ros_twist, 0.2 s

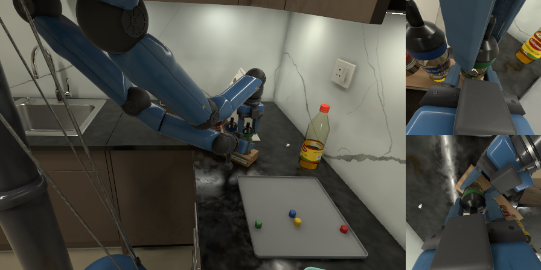R 648 -144 141, 0 0 -100, -88 48 0, 53. L 647 -144 81, 91 13 -40, 14 -99 0, 52. Base. Camera -138 -650 616, 63 61 -48, 71 -70 5

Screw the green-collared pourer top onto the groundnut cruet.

right_twist: {linear: {x: 0.000, y: 0.000, z: 0.000}, angular: {x: 0.02, y: -0.03, z: -0.02}}
right_gripper: {position: 0.068}
left_twist: {linear: {x: 0.000, y: 0.000, z: 0.000}, angular: {x: 0.00, y: 0.00, z: 0.00}}
left_gripper: {position: 0.043}
cmd_vel: {linear: {x: 0.000, y: 0.000}, angular: {z: 0.00}}
